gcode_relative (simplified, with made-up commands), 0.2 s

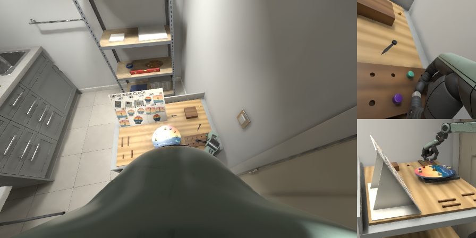R 464 -265 25, 0 0 -100, 87 -49 0, 1, tips 22 41 128, 24 70 131, 8 52 79, -13 50 71. Base. Camera 99 -3 968, 53 -2 -85, -4 -100 0

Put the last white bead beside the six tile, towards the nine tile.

G91 G1 X0.0 Y0.0 Z10.8 A0.0 B0.0 C0.0 S0.0
M100 (middle) 0.0 1.0 -0.7
M100 (ring) 0.0 0.8 -1.3
